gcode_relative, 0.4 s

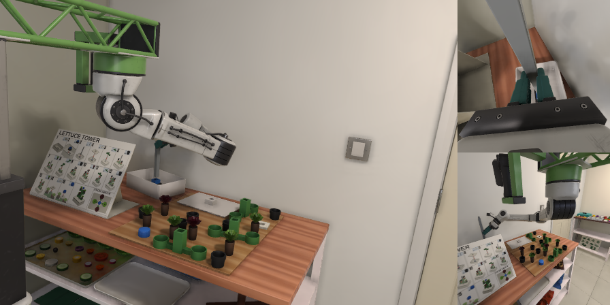R 881 246 221, 19 80 -57, 97 -23 0, 17. Base. Camera -458 -707 570, 89 40 -21, 43 -90 10

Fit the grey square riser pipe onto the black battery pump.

G91 G1 X-0.5 Y-0.2 Z-16.6 A0.0 B0.0 C0.0 S7.9
